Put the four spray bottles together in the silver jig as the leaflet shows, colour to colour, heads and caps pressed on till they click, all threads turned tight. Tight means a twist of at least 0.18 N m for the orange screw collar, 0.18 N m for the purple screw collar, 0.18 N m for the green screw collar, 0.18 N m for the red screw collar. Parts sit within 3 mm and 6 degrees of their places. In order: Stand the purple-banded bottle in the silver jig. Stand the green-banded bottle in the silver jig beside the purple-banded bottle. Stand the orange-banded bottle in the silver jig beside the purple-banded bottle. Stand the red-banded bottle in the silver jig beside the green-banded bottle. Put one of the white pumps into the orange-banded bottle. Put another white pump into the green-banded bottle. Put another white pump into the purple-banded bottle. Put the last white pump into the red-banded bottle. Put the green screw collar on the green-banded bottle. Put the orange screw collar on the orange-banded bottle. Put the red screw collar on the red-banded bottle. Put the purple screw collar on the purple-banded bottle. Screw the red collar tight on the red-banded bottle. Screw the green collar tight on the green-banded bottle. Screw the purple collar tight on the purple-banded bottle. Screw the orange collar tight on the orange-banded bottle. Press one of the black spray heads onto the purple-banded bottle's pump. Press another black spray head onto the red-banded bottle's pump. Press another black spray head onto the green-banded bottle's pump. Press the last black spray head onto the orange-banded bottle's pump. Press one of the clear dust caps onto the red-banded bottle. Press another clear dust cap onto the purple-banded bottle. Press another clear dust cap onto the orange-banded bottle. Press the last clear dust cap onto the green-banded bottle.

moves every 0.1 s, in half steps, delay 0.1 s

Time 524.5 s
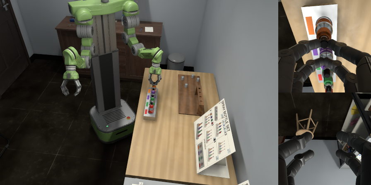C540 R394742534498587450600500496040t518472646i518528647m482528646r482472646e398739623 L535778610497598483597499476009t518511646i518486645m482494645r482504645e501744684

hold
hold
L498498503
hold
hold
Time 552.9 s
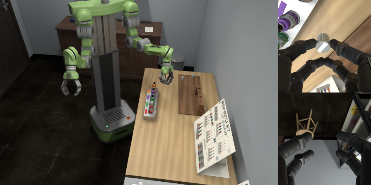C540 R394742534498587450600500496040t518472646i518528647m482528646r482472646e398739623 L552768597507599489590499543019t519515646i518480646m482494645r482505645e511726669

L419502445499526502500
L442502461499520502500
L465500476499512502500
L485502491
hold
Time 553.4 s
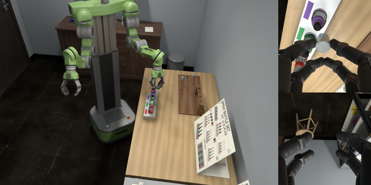C540 R394742534498587450600500496040t518472646i518528647m482528646r482472646e398739623 L538768586504599488596499529019t519515646i518480646m482494645r482505645e506725663

hold
hold
hold
L501498506
hold
L502498504
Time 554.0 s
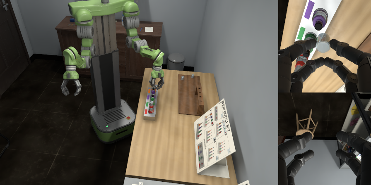C540 R394742534498587450600500496040t518472646i518528647m482528646r482472646e398739623 L538768587504599488596499529019t519515646i518480646m482494645r482505645e506725664

hold
hold
hold
L492504509t500484493i500525489m500521488r500479488
L486508515t500475487i500536480m500532478r500468478e491516511
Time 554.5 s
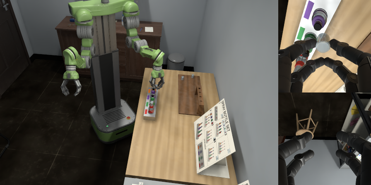C540 R394742534498587450600500496040t518472646i518528647m482528646r482472646e398739623 L538769587504599488596499529019t519514646i518480646m482495645r482505645e506725664

Re500500496 L482514517t500474486i500538479m500534476r500466476e490522513
L481518516
L488520512m500533477
L496524507t500479490i500529486m500526484r500473483
L501526503t500486494i500520492m500518490r500482490
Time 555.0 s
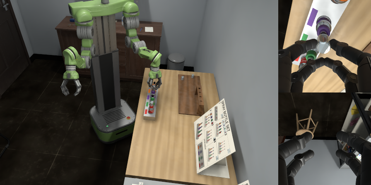C540 R394742534498587450600500496040t518472646i518528647m482528646r482472646e398739623 L534774590504599488596499529017t519514646i518481645m482495645r482505645e504731668

L501524503t500489496i500517494m500515493r500485493
L501520503t500488495
L501516503
L500514504
L500516504t500486494i500519493m500517491r500482491
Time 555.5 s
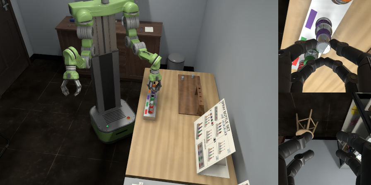C540 R394742534498587450600500496040t518472646i518528647m482528646r482472646e398739623 L534779590504599488596499529018t519515646i518481645m482495645r482505645e504733668

L501518503t500483493i500523491m500521488r500479488
L502522501t500481491i500527488m500525485r500475485
L501524503t500479489i500530485m500528482r500472482
L501524503t500476487i500533483m500531479r500469479
L501518503t500474486i500536481m500534476r500466476
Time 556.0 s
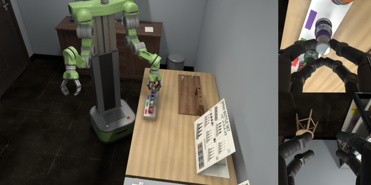C540 R393742534498587450600499496040t518472646i518528647m482528646r482472646e398739623 L534780590505599488596499529017t519513645i518481644m482495645r482505645e504734668

L501512503
L501504503
L501498503
L501498503
hold
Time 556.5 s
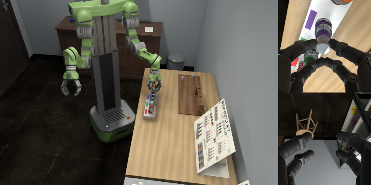C540 R394742534498587450600500496040t518472646i518528647m482528646r482472646e398739623 L534779590504599488596499529017t519513645i518481645m482495645r482505645e504733668

hold
Lt500487494i500520493m500518490r500481490
Lt500500499i500501500m500501500r500499500
Lt500501500i500499500m500499500r500501500
Lt500501500i500499500m500499500r500501500
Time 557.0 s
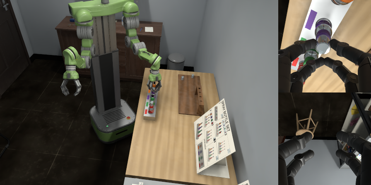C540 R394742534498587450600500496040t518472646i518528647m482528646r482472646e398739623 L534779590504599488596499529021t519516645i518479645m482493646r482507646e504733668

Lt500501500i500499500m500499499r500501499
Lt500502500i500498500m500498500r500502500
Lt500510500i500490500m500487500r500513500
Lt500512501i500488501m500483501r500518501
Lt499508501i500491501m500485501
Lt499502501i500497501m500491501
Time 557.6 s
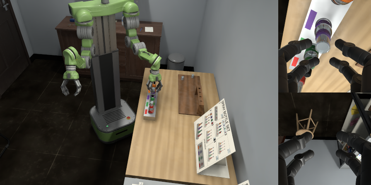C540 R394742534498587450600500496040t518472646i518528647m482528646r482472646e398739623 L534779590504599488596499529043t519527646i518468646m482478646r482522646e504733668

L499490502i500502500r500504500
L499480502i500504500m500498500
L510468504i500504500
L525460506500496500500i500504500m500499500
L553462509498490499500m500499500r500501500
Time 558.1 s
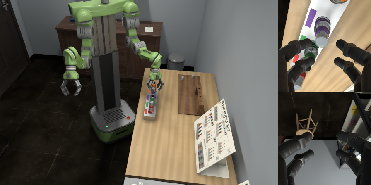C540 R394742534498587450600500496040t518472646i518528647m482528646r482472646e398739623 L537773590504599488595499530039t518526647i518471646m482474646r482526647e505730667

L586476513498484499500
L609490518498480499500t500501500
L616494518497478498500
L612496525496478495500
L608498534496476495500
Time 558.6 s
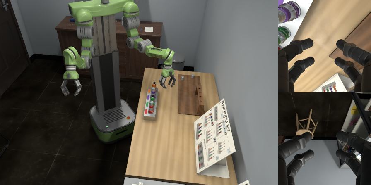C540 R394742534498587450600500496040t518472646i518528647m482528646r482472646e398739623 L564770594508599487589499546038t518527647i518473646m482473647r482527647e517725665

L604502545496474495500
L600508555496474495500
L592514564498474496500
L584518573498474496500
L573524583496474495500
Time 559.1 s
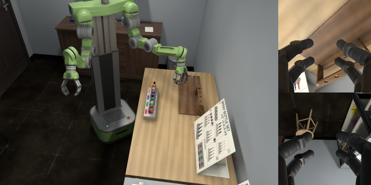C540 R394742534498587450600500496040t518472646i518528647m482528646r482472646e398739623 L591772609513598487575498566039t518527647i518473646m482473647r482527647e528726670

L562528590496474495500
L550532597498474496500
L538536601498476496500
L530538603498478496500
L522540605498478496500
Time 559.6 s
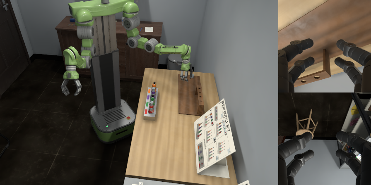C540 R394742534498587450600500496040t518472646i518528647m482528646r482472646e398739623 L605782635519597488557499582039t518527647i518473646m482473647r482527647e529735684

L515540606498478499500
L507540606498480499500
L503538598499482497500
L502534584499484497500
L502524562500488500500
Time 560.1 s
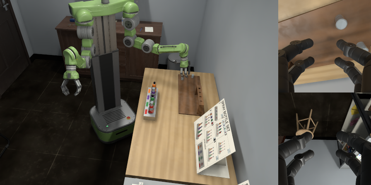C540 R394742534498587450600500496040t518472646i518528647m482528646r482472646e398739623 L608792662523597490542500591039t518527647i518473646m482473647r482527647e522744697

L501516540500494500500
L501508522501496498500
hold
hold
hold
